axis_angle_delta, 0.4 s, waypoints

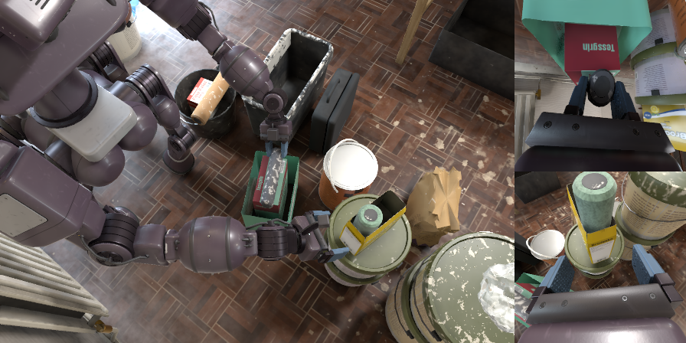R 856 122 546, 54 68 -50, 83 -53 17, 94. L 544 317 332, 40 -52 -76, 89 41 18, 39. Camera 923 -162 1513, -30 30 -91, 80 60 -7

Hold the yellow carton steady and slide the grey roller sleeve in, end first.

right position: 0.8 1.0 -0.6
left position: 0.2 0.1 1.5; gripper: 3.3
